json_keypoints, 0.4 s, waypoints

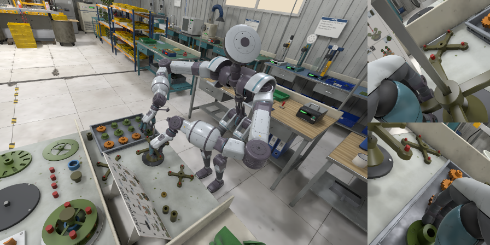R 670 -235 806, 1 0 -100, 98 18 1, 40, tips 21 28 153, 34 88 155, 9 88 154. L 750 52 847, 0 -4 -100, -100 -2 0, 6, tips 21 -45 153, 34 -72 154, 9 -71 154. Base. Camera 1133 719 1643, -53 -63 -57, -81 57 12
{"right": {"points": [669.6, -235.5, 925.8, 640.9, -240.7, 805.7, 699.8, -230.0, 806.0], "thumb": [21.4, 27.6, 153.1], "index": [34.1, 88.0, 154.8], "middle": [9.2, 87.7, 154.1]}, "left": {"points": [750.2, 56.4, 967.1, 736.8, 51.4, 847.3, 763.2, 51.8, 847.2], "thumb": [21.4, -44.7, 152.9], "index": [33.6, -71.5, 154.2], "middle": [8.6, -71.3, 154.3]}, "base": [0.0, 0.0, 0.000]}

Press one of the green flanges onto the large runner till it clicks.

{"right": {"points": [669.8, -235.6, 925.1, 641.1, -240.6, 804.9, 699.7, -230.5, 805.3], "thumb": [21.6, 28.1, 153.1], "index": [34.1, 87.8, 154.8], "middle": [9.2, 87.9, 154.1]}, "left": {"points": [749.1, 57.2, 942.7, 736.1, 51.9, 822.8, 762.4, 52.1, 822.8], "thumb": [22.1, -45.7, 152.5], "index": [33.5, -71.0, 155.0], "middle": [8.6, -71.5, 154.4]}, "base": [0.1, 0.0, 0.000]}
